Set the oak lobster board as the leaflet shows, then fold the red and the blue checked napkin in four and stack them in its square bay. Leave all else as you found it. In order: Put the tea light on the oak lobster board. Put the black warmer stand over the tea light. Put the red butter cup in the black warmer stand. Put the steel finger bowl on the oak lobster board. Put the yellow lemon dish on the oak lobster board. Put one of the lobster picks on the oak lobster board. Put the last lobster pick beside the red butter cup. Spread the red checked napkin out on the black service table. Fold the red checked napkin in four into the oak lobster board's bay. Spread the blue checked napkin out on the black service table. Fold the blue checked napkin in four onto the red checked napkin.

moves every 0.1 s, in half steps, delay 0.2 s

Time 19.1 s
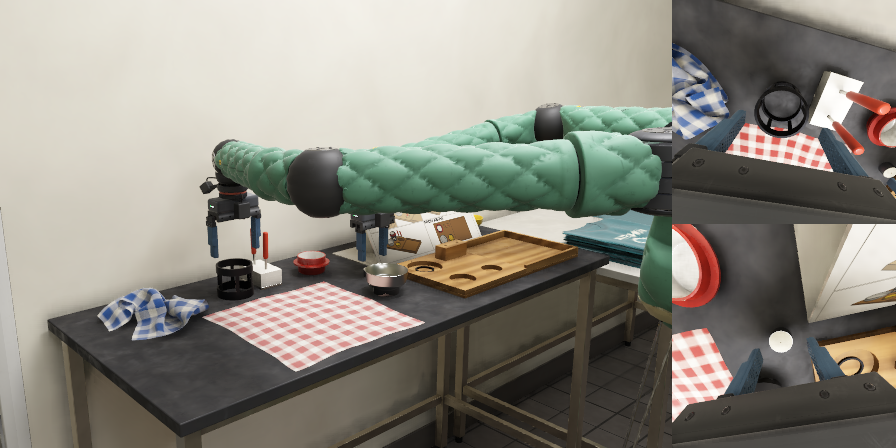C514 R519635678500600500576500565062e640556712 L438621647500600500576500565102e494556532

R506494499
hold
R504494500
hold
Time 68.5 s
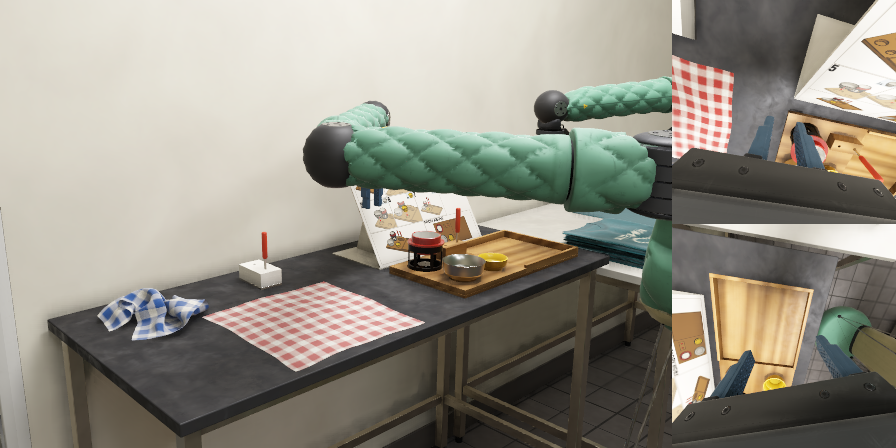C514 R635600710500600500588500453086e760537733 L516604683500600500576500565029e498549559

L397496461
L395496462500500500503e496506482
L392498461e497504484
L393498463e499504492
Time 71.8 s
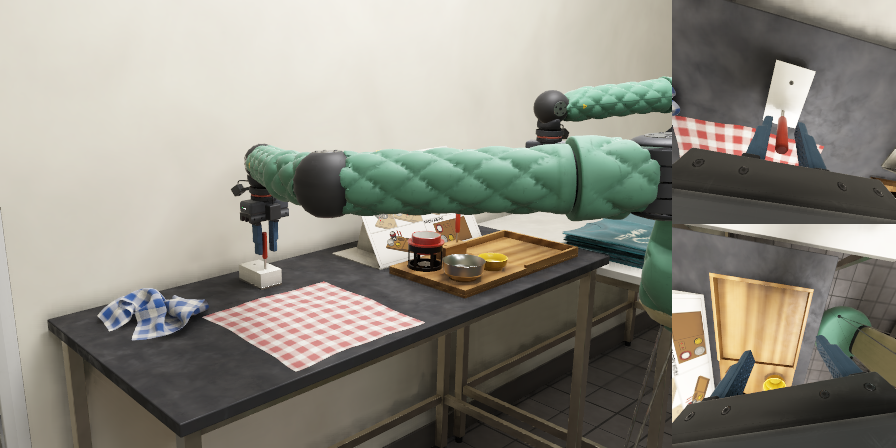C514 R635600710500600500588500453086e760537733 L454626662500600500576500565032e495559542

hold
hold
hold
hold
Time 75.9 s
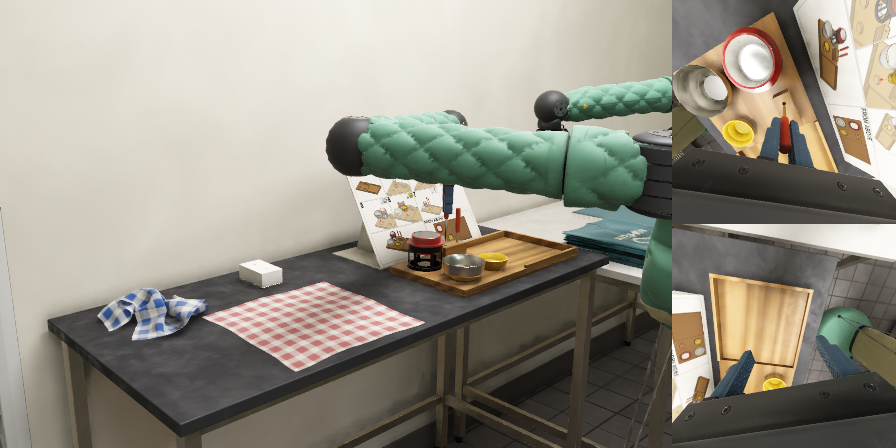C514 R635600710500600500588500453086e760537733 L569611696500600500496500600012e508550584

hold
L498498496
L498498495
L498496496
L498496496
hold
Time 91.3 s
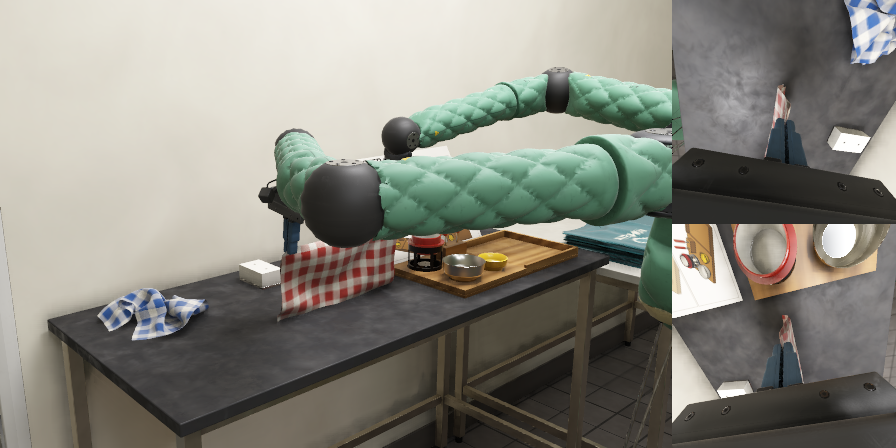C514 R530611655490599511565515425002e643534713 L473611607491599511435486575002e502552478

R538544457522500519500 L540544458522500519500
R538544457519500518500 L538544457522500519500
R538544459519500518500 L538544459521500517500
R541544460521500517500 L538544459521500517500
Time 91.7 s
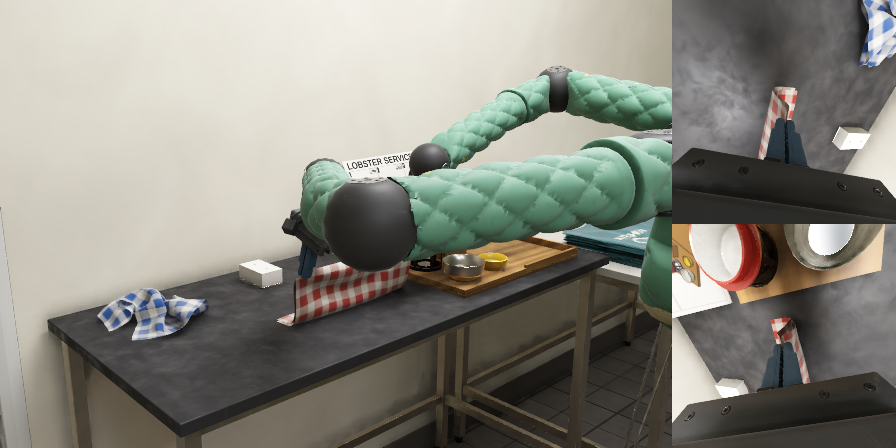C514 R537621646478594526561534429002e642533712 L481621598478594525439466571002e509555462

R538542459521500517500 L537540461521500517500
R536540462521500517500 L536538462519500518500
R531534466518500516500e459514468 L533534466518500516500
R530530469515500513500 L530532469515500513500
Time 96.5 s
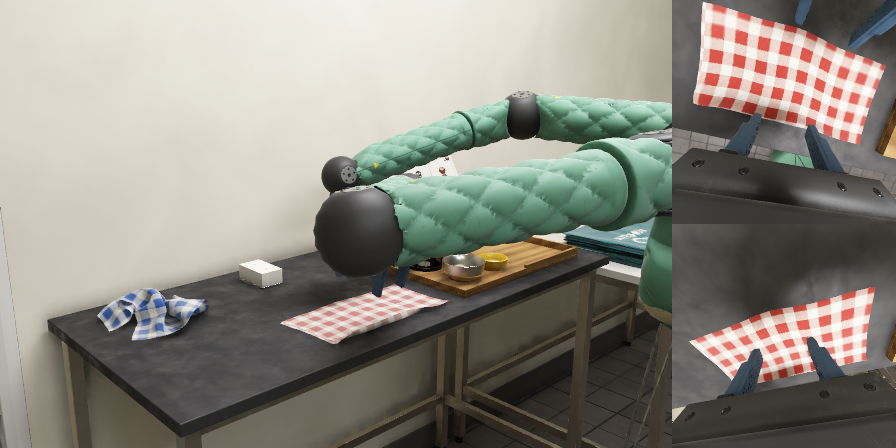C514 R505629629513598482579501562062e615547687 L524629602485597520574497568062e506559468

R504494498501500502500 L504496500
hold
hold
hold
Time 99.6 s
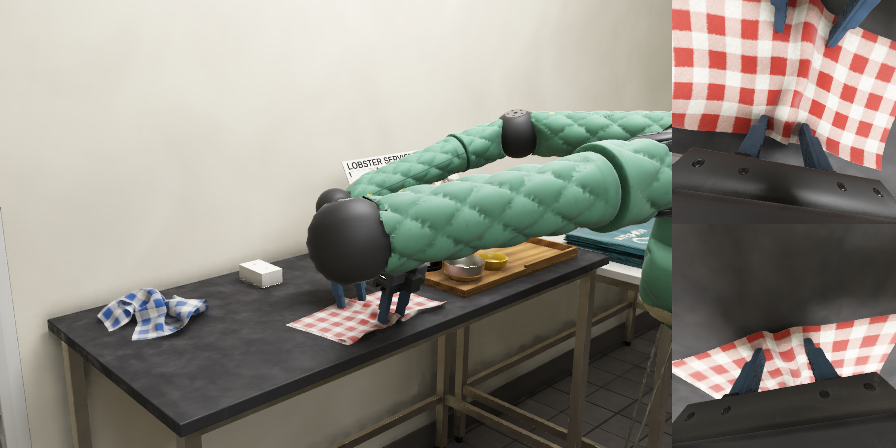C514 R505646626516597483574500568054e610557681 L525646604483597518574500568042e503564476

R505502498500500500490 L505502498500500500490
R505502498500500500490 L505502496499500498490
R507502497500500500490 L505502496499500498490
R507502497500500500490 L505502498500500500490
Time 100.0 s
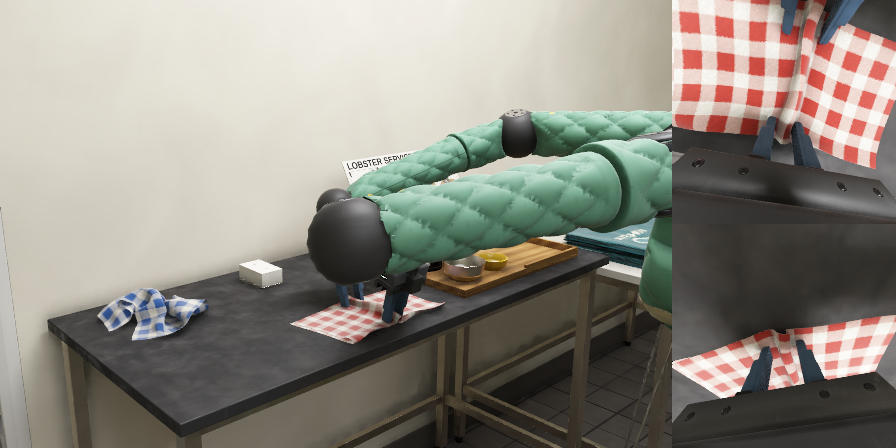C514 R505646625516597483574500568034e610557681 L526646604483597518574500568023e504564475

R505502498500500500490 L505502498500500500493
R505500498500500500492 L505500498500500500493
R505498498500500500492 L505498498500500500494
R505496498 L505496498500500500494
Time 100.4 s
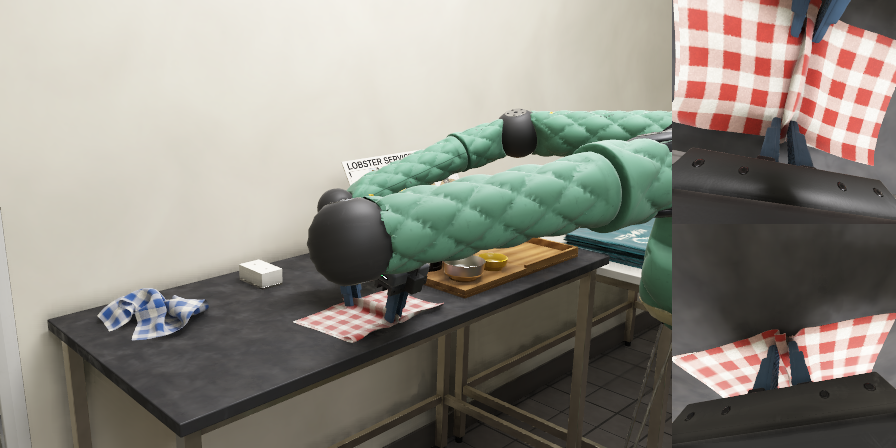C514 R506646625516597483574500568015e610557682 L526646603483597518574500568011e504564475

R505494498 L505494498500500500495
L505494498
hold
hold
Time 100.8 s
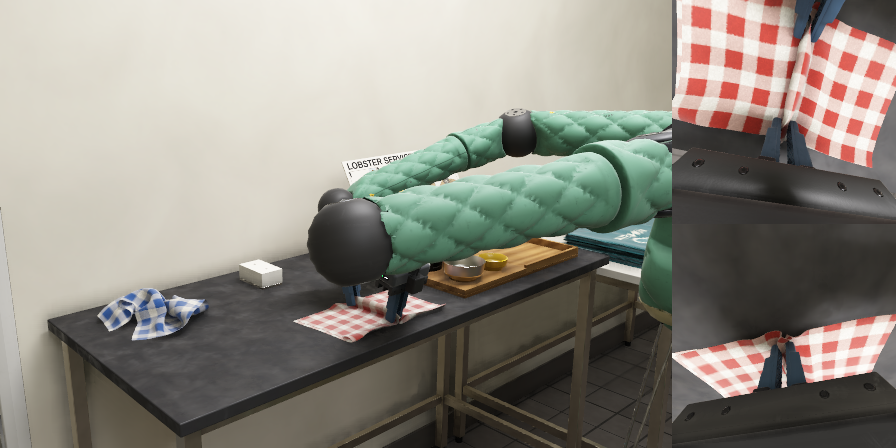C514 R506645624516597483574500568008e611556682 L526646603483597518574500568010e504564475

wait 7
R503494501
L502498499
R503494501
hold
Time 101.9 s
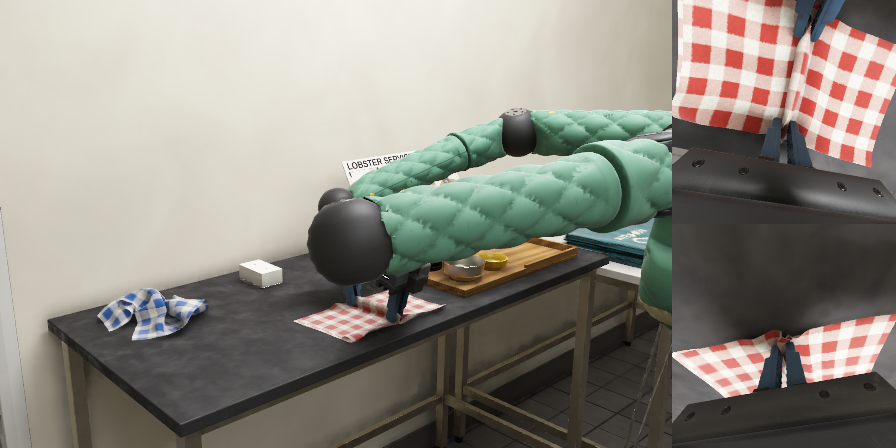C514 R506645624516597483574500568008e611556682 L526645603483597518574500568010e504564474

hold
hold
R504502498 L504500498
R503506497500500500503 L504502500500500500510
hold
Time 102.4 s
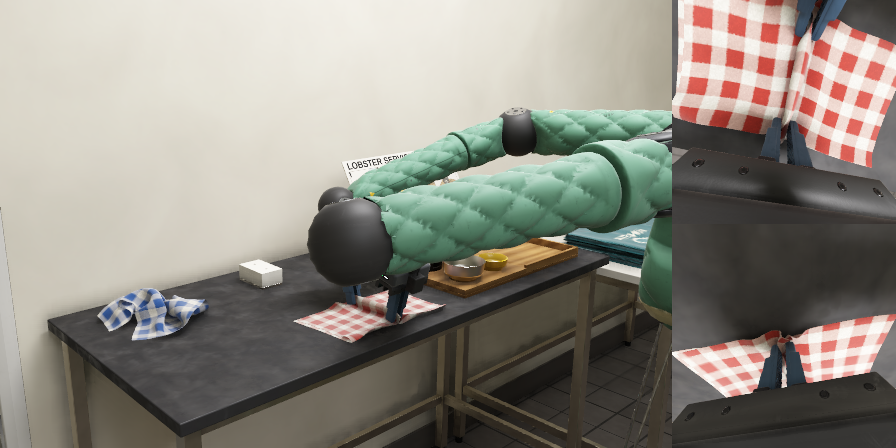C514 R506645624516597483574500568008e611556682 L526645603483597518574500568010e504564474

R503500501500500500514 L503500501500500500511
R501500502 L501500502
R501498502500500500511 L499500503500500500511
R501498502
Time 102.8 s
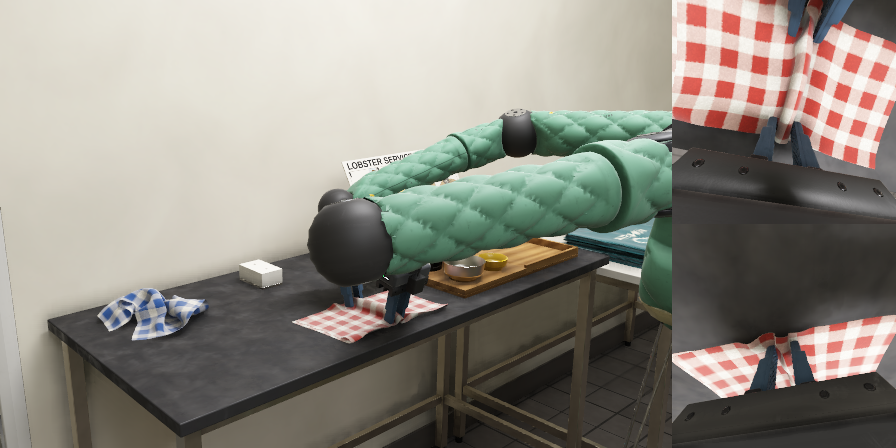C514 R506646624516597483574500568022e610557682 L526646603483597518574500568021e504564475

R501500502501500502510 L501500502500500500511
R499498503 L499500503
R501498502500500500511 L499500503500500500511
R501498502
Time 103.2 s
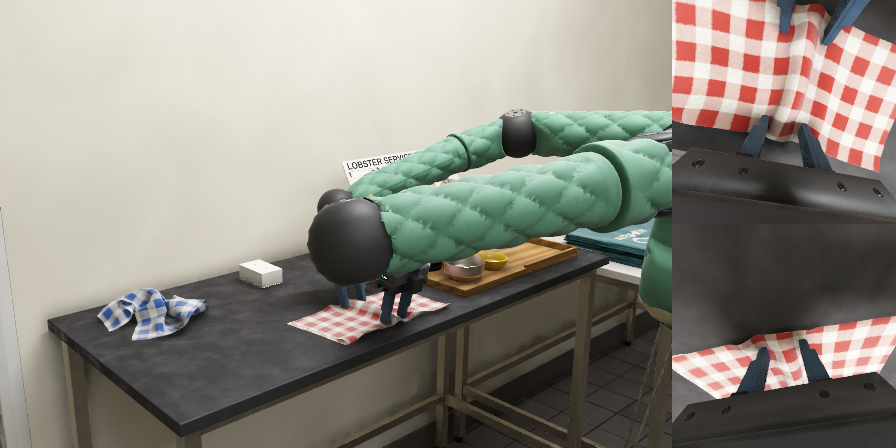C514 R506646625516597483574500568042e610557682 L526646603484597518574500568043e504564475

R501498502500500500511 L502500504500500500510
R501498502 L500500504
R501498502
L501500502
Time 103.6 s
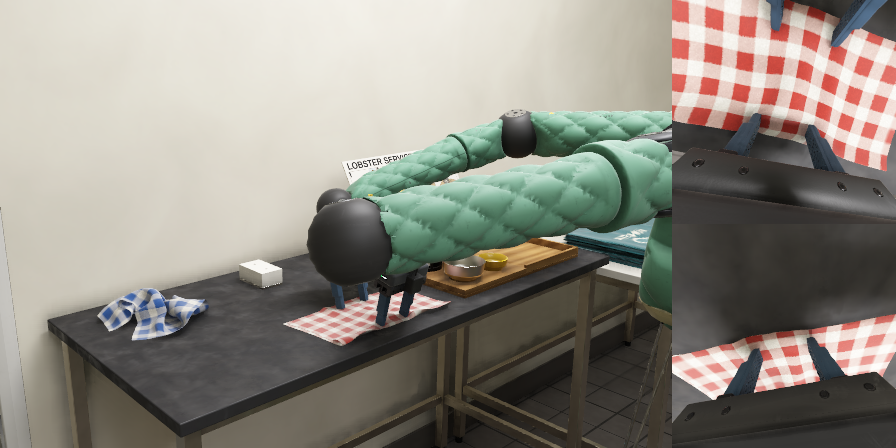C514 R505646625516597483574500568064e610557681 L526646603484597518574500568063e504564475

R501498502 L499498503
R503492501 L499492503
R502482499 L501482502
R504464498 L504466500
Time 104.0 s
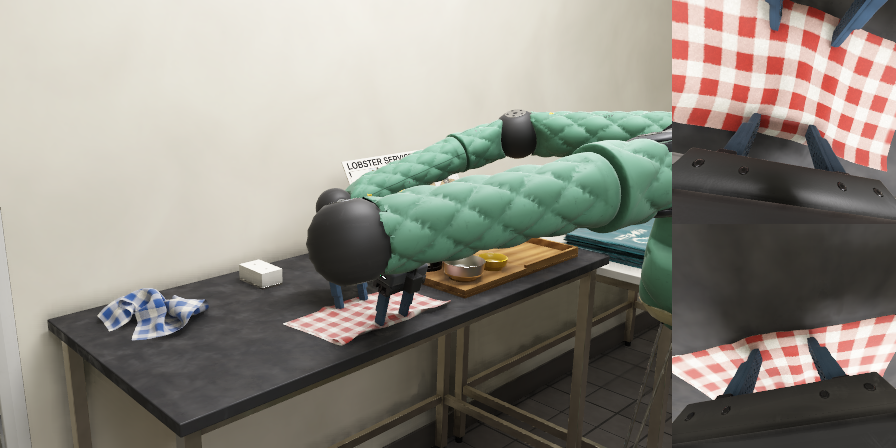C514 R505646626516597483574500568064e610557681 L525646604484597518574500568063e504564476

R504448500 L504448500
R504430500 L504430500
R504424500 L504426498
R502448499 L502450499
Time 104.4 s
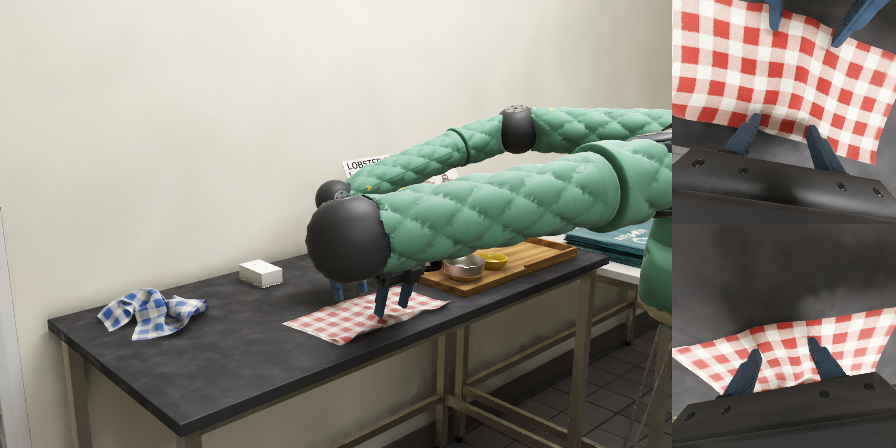C514 R505639626516597483574500568064e611553682 L525640604484597518574500568063e504563475

R502482499 L503480501
R502498499
hold
R504500500 L502500499
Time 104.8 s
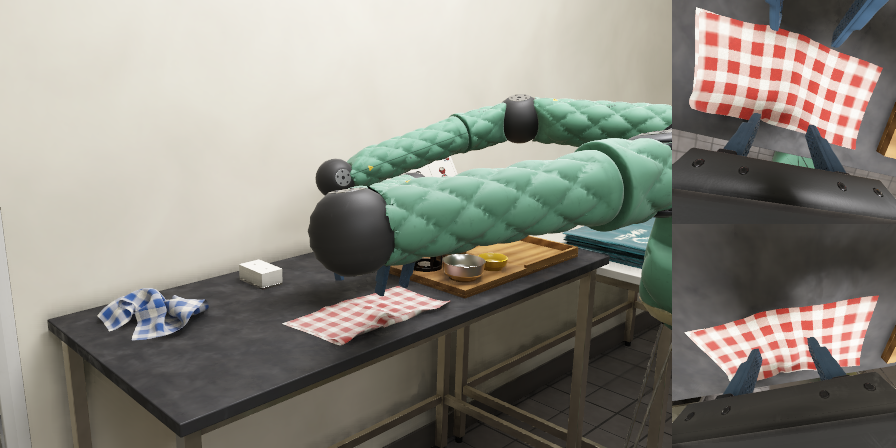C514 R505629626516597483574500568064e611548683 L525629604484597518574500568063e504560473

R505512498 L505514496
R506528493 L506530495500502500500e499504503
R505546491500502500500 L506546495
R505556491 L504554494500502500500
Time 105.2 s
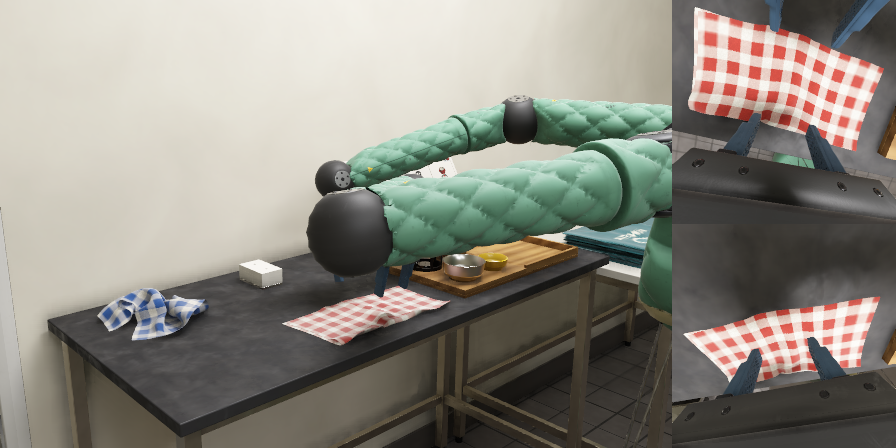C514 R505631626516597483574500568064e611549683 L525631604484597518574500568063e504561473

R506550493500502500500e489536481 L505550496
R506536495 L505536496500502500500
R505522498 L505522498
R504514498 L504514498
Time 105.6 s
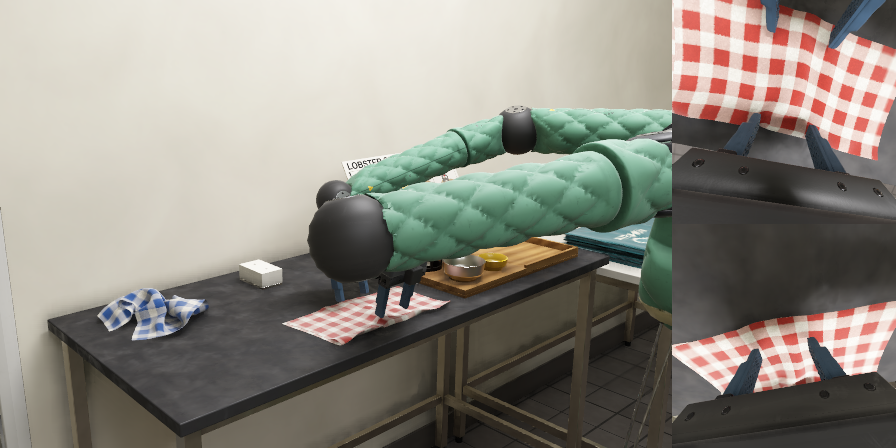C514 R506642624516597482574500567064e610555682 L525642603484597518575500567063e504563474

R502506499
L504502500
L503502501
hold
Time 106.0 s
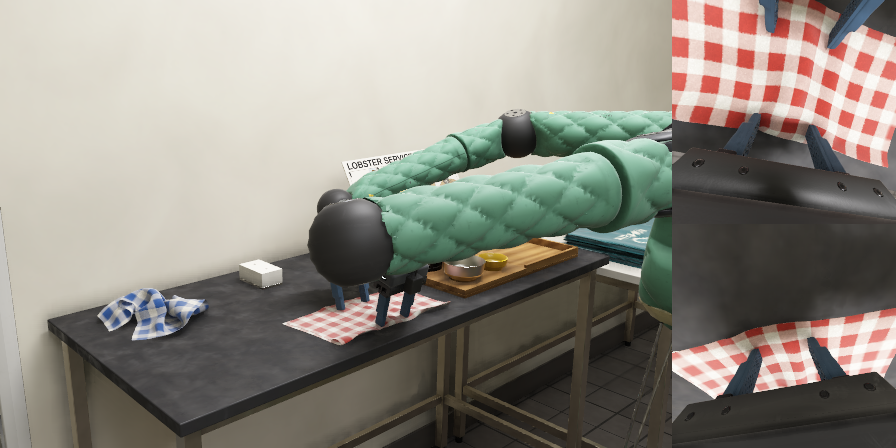C514 R506646624516597482575500567064e610557681 L526646603484597518575500566064e504564474

R504502498500500500490 L502502499500500500490
hold
R504502498500500500490 L504504498500500500490
R505502498500500500490 L505504498500500500490
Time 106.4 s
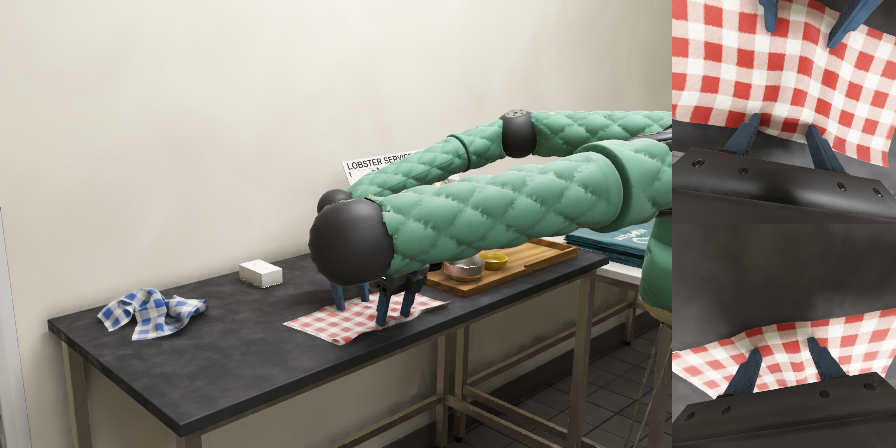C514 R506646624516597482575500567064e610557681 L526646603484597518575500566062e504564474

R505502498500500500490 L505504498500500500490
R505502498500500500490 L505504498500500500490
R505502498500500500490 L505504496500500500490
R507502497500500500490 L505504496500500500490
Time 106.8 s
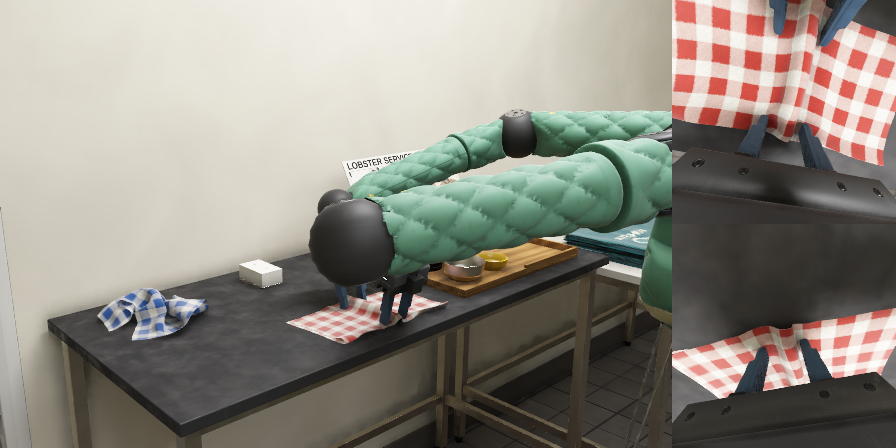C514 R506646623516597482575500566037e610557681 L526646602484597518575500566035e504564474

R507502497500500500490 L505504496499500498490
R505502498500500500490 L505504498499500498490
R505502498500500500490 L505504498500500500490
R505502498500500500492 L505504498500500500492
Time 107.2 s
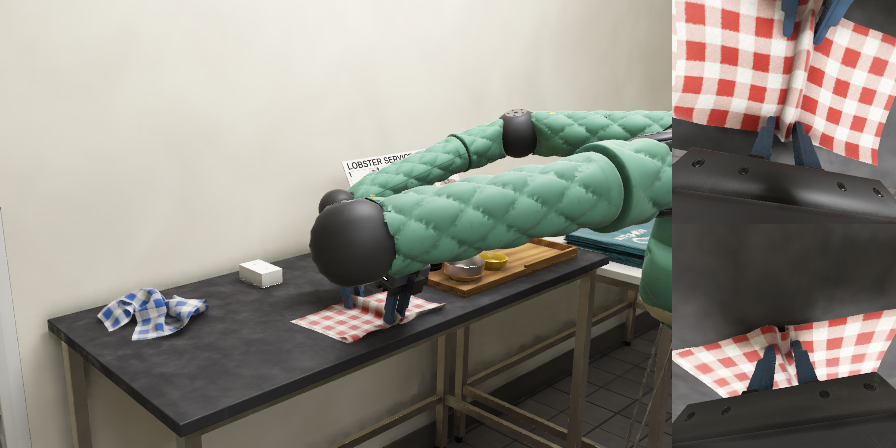C514 R507646623516597482575500566017e610557682 L526646602484597518575500566016e504564473

R505502496500500500492 L507504497500500500492
R505500498 L506502495497500499494
R505498498 L505500496497500499495
R505496498500500500495 L505498498
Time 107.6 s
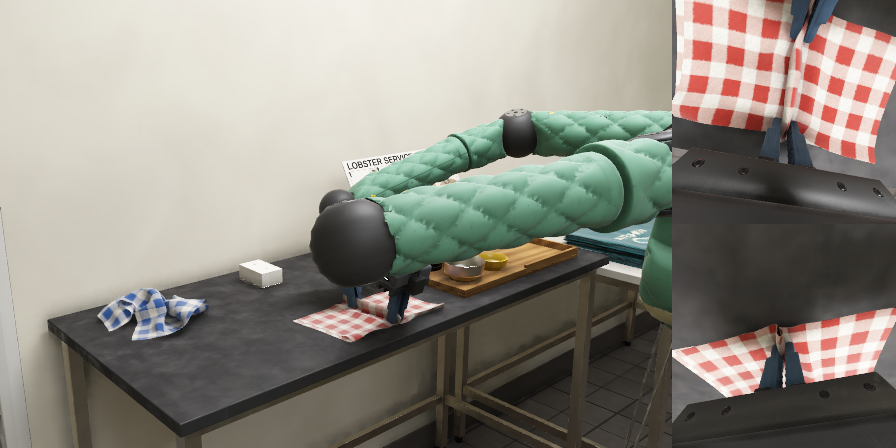C514 R507646622516597482575500566006e610557682 L527646602484597518575500566008e504564473

R505494498 L507496497500500500500
L505496496
hold
hold
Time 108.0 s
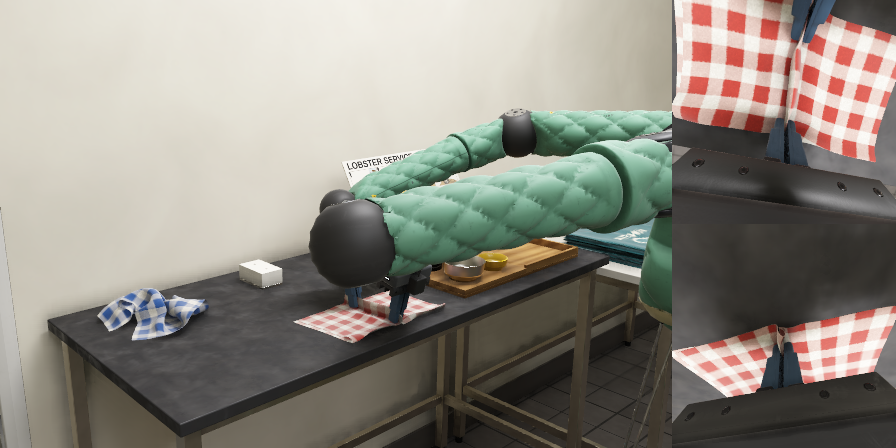C514 R507645622516597482575500566003e610557682 L527646601484597518575500566003e505564473

hold
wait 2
R503478501 L504478500
R502456499 L504456500
R503432501 L504434500
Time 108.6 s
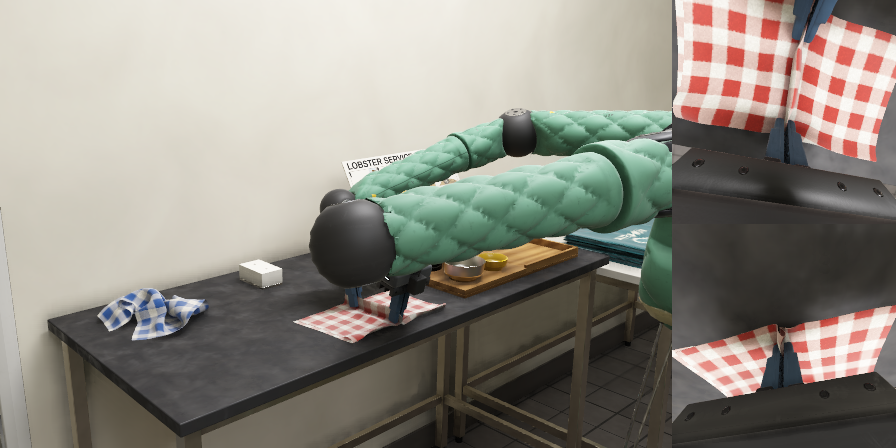C514 R507645622516597482575500566003e611556682 L527645601484597518575500566003e505564473

R504418500 L504418500
R503410503 L504412500e500476496
R504410505 L503412503e498472501
R504410509 L504412509
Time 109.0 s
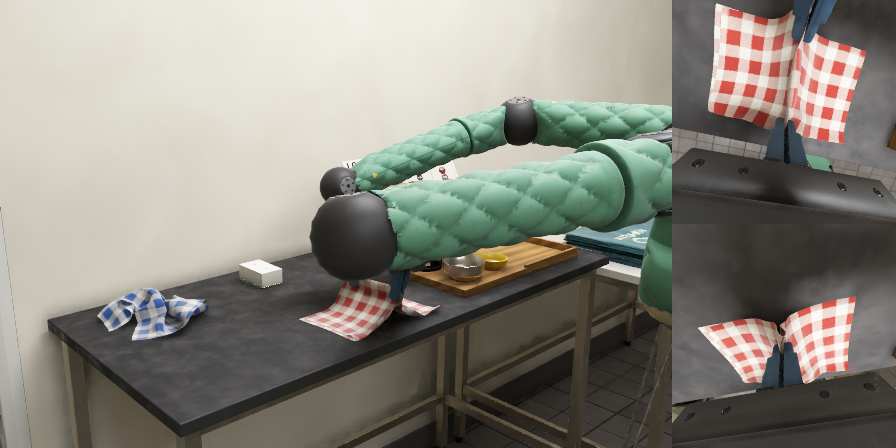C514 R508631622516597482575500566003e612550684 L527631601484597518575500566003e505561471

R505412515 L507412516
R507408525e504458498 L509408525
R510404533 L510408531
R512400541 L512404536
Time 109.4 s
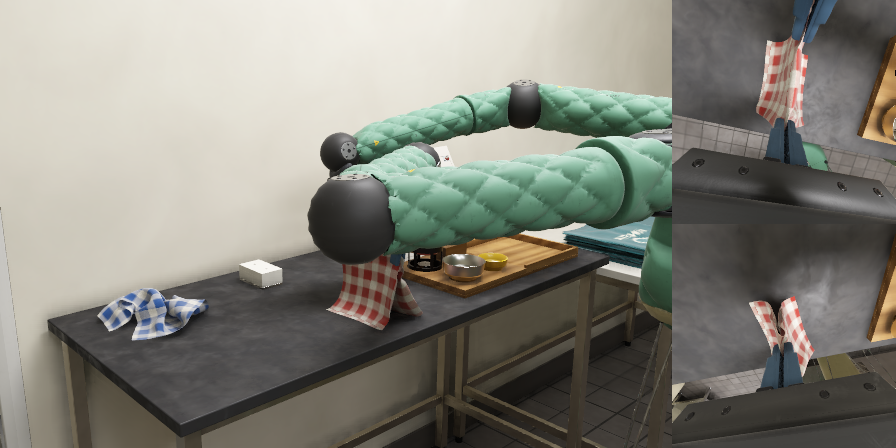C514 R508613624516597482575500566003e614540686 L528612603484597518575500566003e504556472

R515402544500502500500 L512404541500502500500e483472554
R515400548 L513402544
R515404548 L514406546
R513408549 L513410544
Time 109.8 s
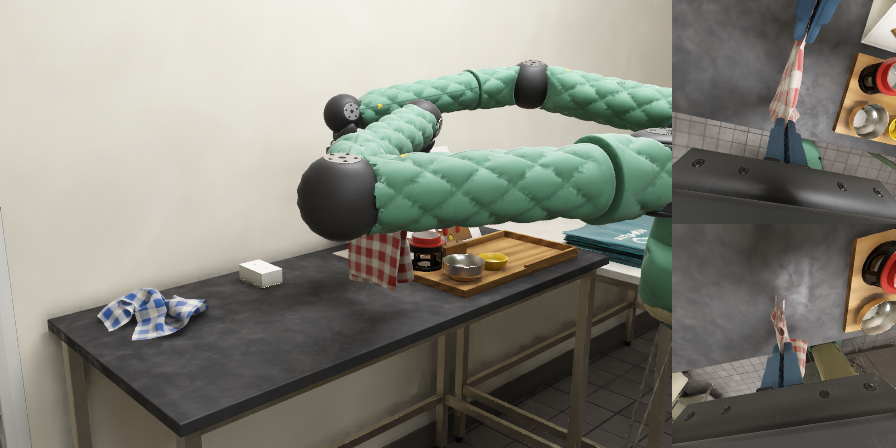C514 R510592633516597482575500566003e619528690 L529592612484597518576500566003e501550482

R512418545 L512418541e487470554
R511434534501502502500 L510436531
R510452522e499484494 L509454520500502500500
R505474511 L506478508
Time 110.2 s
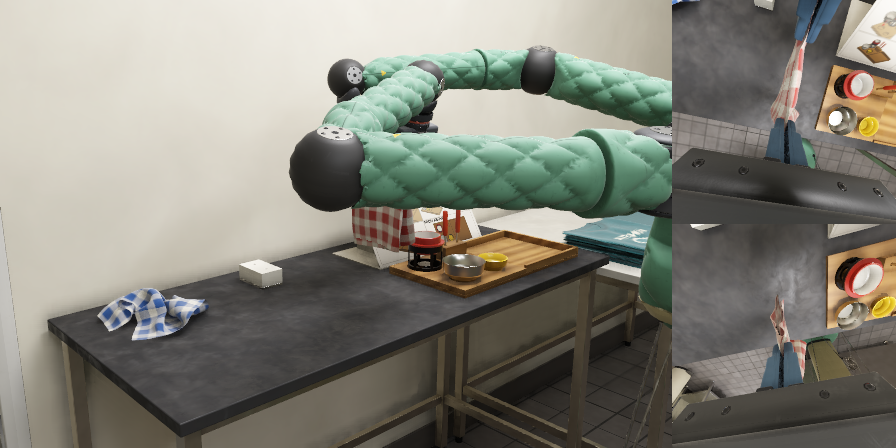C514 R512575643516597482576500565003e624520693 L531574621484597518576500565003e498544494

L504492500
hold
hold
hold
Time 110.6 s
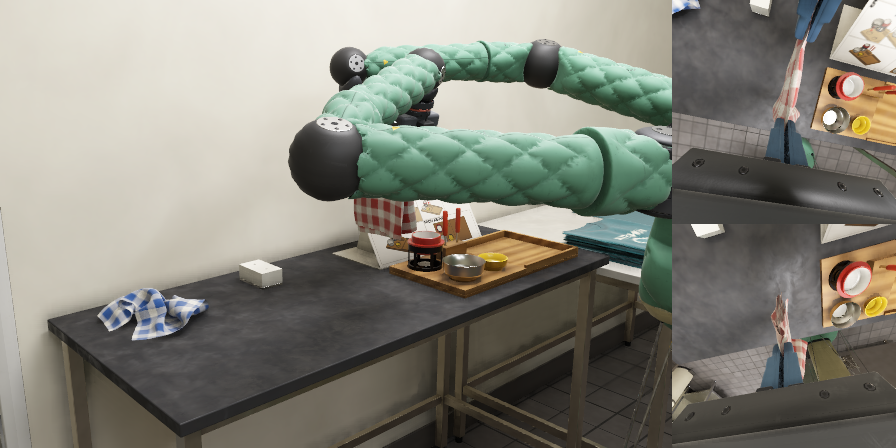C514 R513570645515597482576500565003e626516694 L532570623485597518576500565003e497541498

hold
hold
hold
hold
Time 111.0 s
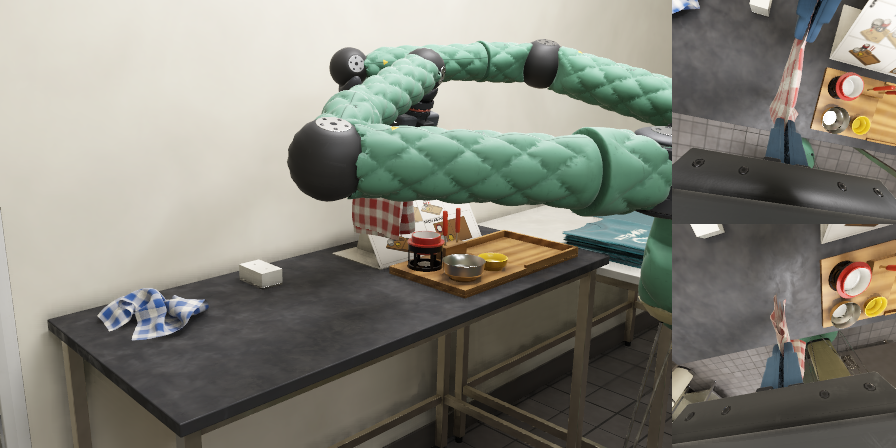C514 R513570645515597482576500565003e627516694 L532571623485597518576500565003e497541498

hold
R519498513 L518498511
R537498529 L536496527
R558496551500500500500 L559496548
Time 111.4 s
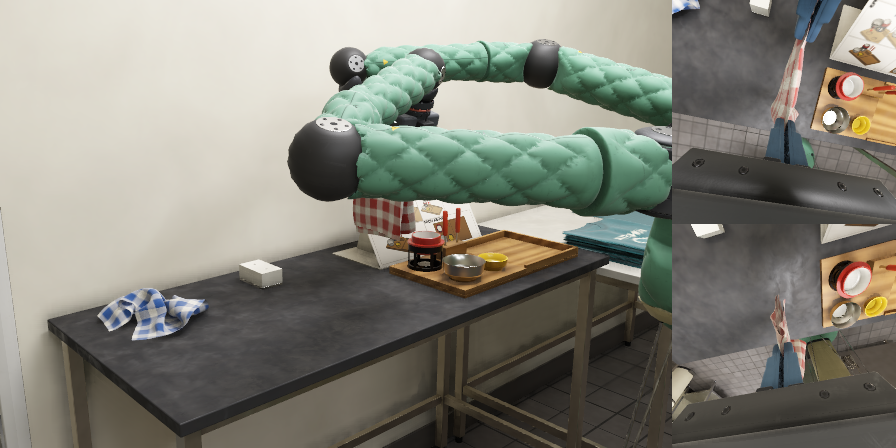C514 R513570645515597482576500565003e627516694 L532570623485597518576500565003e497541498

R573494564 L574496561
R582494570e561504553 L583496568e493486606
R587496571e565502552 L586494569e499484610
R588494570e571504551 L588494568e502486617
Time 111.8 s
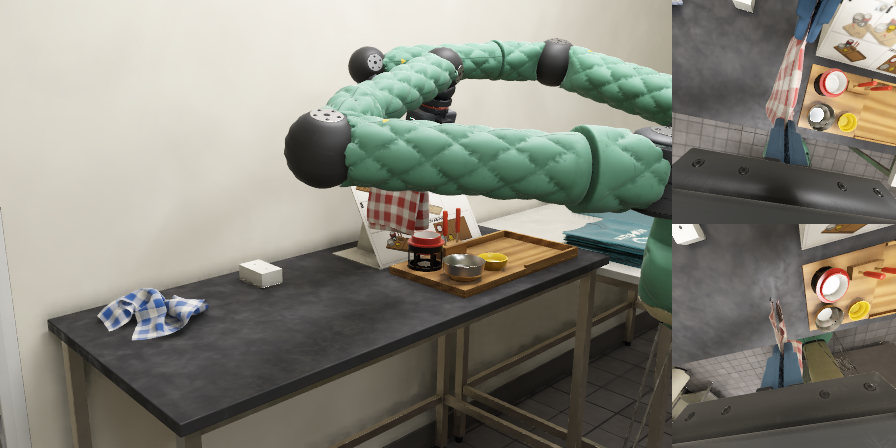C514 R526570656515597482576500565003e637516704 L545570634484597518576500565003e495539514

R587494571e571510549 L586496569e508492619
R585494571e572510547 L586496569e514490619
R585496571e574510543 L586496569
R587496572e575512541 L587496571
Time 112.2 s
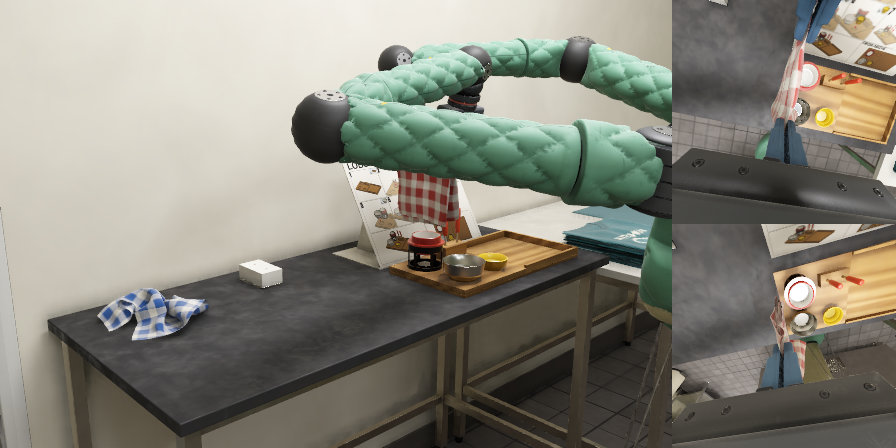C514 R543570671515597482576500565003e655514716 L562570649484597518576500565003e496534538

R588494574e579514539 L587494571
R590494573e580516536 L587496571
R587498571e575514530 L586498569
R584502570 L586502569499498498500
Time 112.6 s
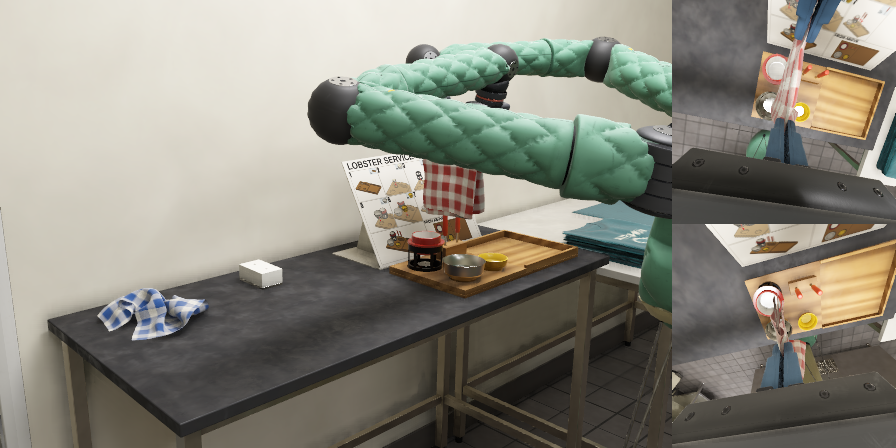C514 R562569687515597482576500565003e675515725 L580569665484597518576500565003e501530563

R585506571 L586506569
R585512571502498499500e579524524 L584512570500500500500
R584516570e574522519 L581516569
R583520568e574526517 L581520567
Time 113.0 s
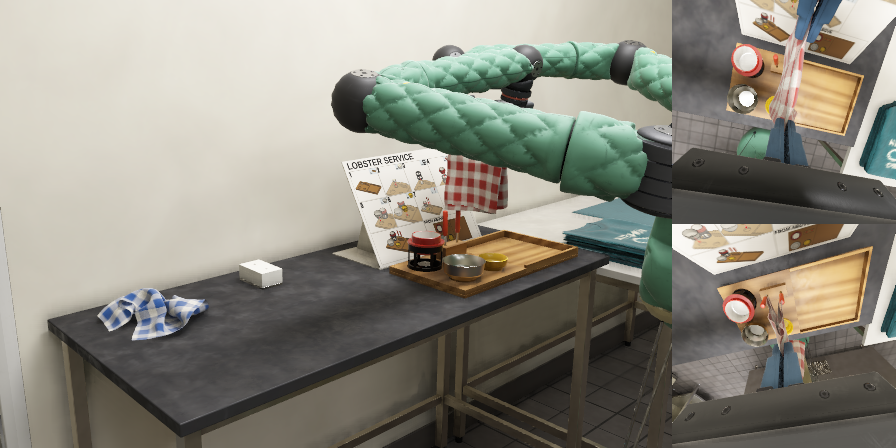C514 R579571702515597482576500565003e694517732 L599571680485597517576500566003e511528587

R581524569e575530515 L580524565
R580530565e571532512 L579530563
R580534565e570534510 L577536564
R577536564e565534508 L574538563
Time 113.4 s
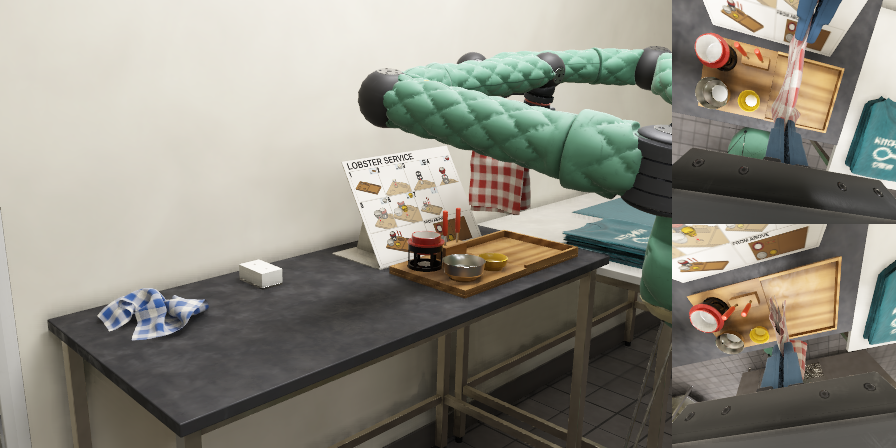C514 R597576717515597482576500565003e713521735 L616576695484597517576501565003e524529607

R575540565e562534505 L576540562
R574542563e563534503 L574542561
R576542562e557534501 L574542561
R576540562e556534499 L574540561
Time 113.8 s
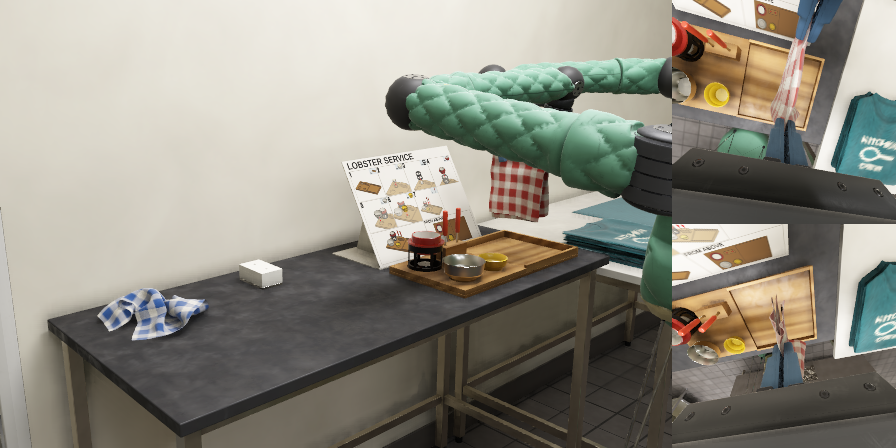C514 R614585732516597482576500566003e730527737 L633585710484597517576501565003e539532623

R574540563e556532497 L574542563
R574540563e549530496 L574542563
R574542561e546528495 L574542561
R566546554 L566548554
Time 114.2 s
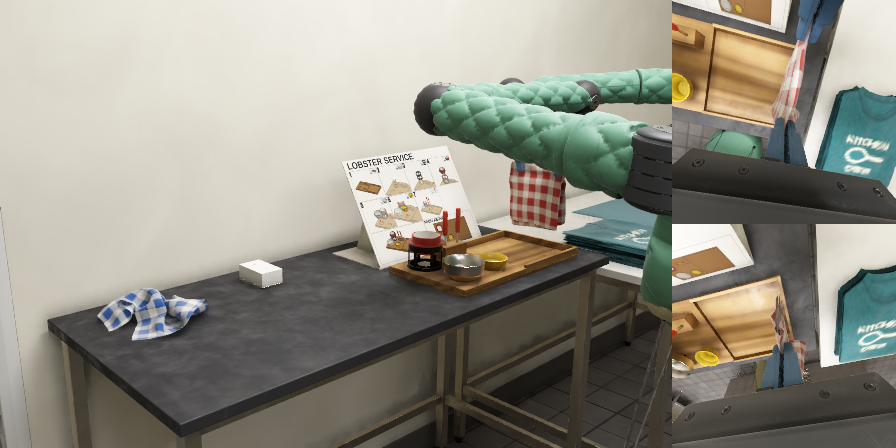C514 R630594746515597482576500566003e745533736 L649594724484597517576501565003e555537637

R551550541 L551554541
R507548506 L507550506e516538510
R465540470 L465542470e467528484
R436522446 L434524446e437518467
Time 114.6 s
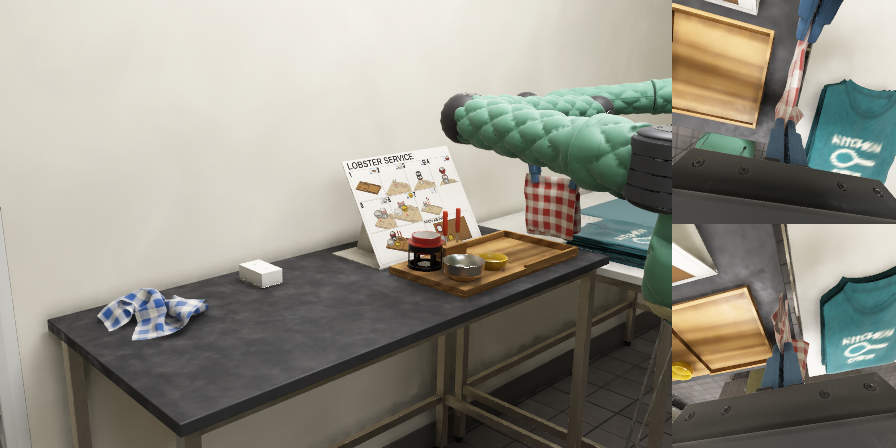C514 R643605757515597482576500565003e756538734 L662605734484597517576501565003e570544646

R431510439 L431510439e435518463
R437506443502500499500 L440508444503500497500e436518461
R444512449503500497500 L447514450507500490500e431524454
R451516454505502496500e434500510 L451518454511500486500e424536444
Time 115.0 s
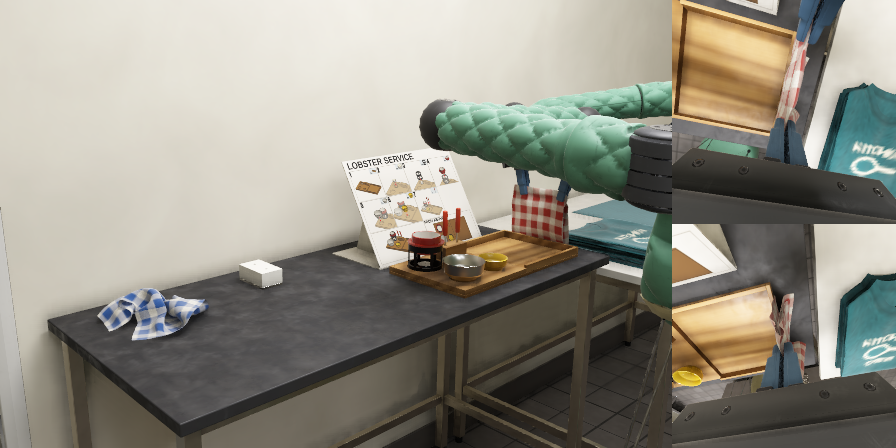C514 R631611746516597483575499566003e748539736 L649610724485597518576499565003e559546640

R451522454506500495500 L451524454514500483500
R452526456507500492500 L451528454515500480500
R452532458507500492500 L452532458515500480500
R457534462506500493500 L459534462516500482500
